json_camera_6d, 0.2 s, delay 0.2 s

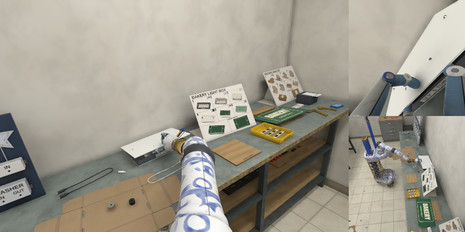R -75 127 1069, -56 -9 83, 19 95 24, 75, tips 0 19 119, 48 34 147, -48 33 148. Base. Camera 594, -10 -93 -36
{"arm": {"position": [-0.075, 0.127, 1.069], "rotation": [0.808, -0.292, 0.513, 0.195, 0.952, 0.235], "gripper": 0.075, "thumb": [0.000, 0.019, 0.119], "index": [0.048, 0.034, 0.147], "middle": [-0.048, 0.033, 0.148]}, "base": [0.000, 0.000, 0.000]}

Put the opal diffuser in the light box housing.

{"arm": {"position": [-0.073, 0.137, 1.074], "rotation": [0.814, -0.279, 0.509, 0.178, 0.955, 0.238], "gripper": 0.060, "thumb": [0.000, 0.036, 0.079], "index": [0.038, 0.002, 0.145], "middle": [-0.038, 0.002, 0.146]}, "base": [0.000, 0.000, 0.000]}
